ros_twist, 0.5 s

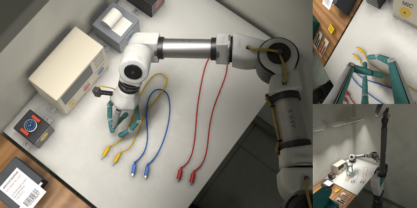R 569 -162 895, -5 50 -86, 8 -86 -50, 44, tips 0 54 154, 13 8 200, -13 8 200. Base. Camera 289 23 2263, 16 -23 -96, -82 -57 0

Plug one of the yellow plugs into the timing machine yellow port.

twist: {linear: {x: 0.001, y: 0.005, z: -0.018}, angular: {x: -0.01, y: 0.00, z: -0.02}}
gripper: {position: 0.043}
thumb: {thumb_x: 0.000, thumb_y: 0.000, thumb_z: 0.000}
index: {index_x: 0.000, index_y: 0.000, index_z: 0.000}
middle: {middle_x: 0.000, middle_y: 0.000, middle_z: 0.000}
cmd_vel: {linear: {x: 0.000, y: 0.000}, angular: {z: 0.000}}
